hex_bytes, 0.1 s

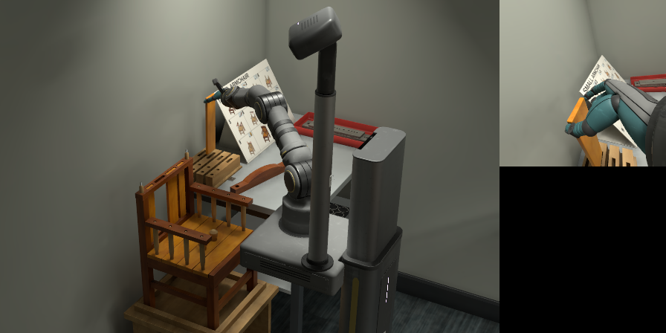R -139 1179 2718, -77 47 43, 49 0 87, 32, tips 12 9 104, 13 69 105, 5 38 53. Base. Camera 1782, 0 47 88, 100 0 0

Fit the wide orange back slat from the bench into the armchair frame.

83571B751800800800C8C800800800800800800800800800800800800
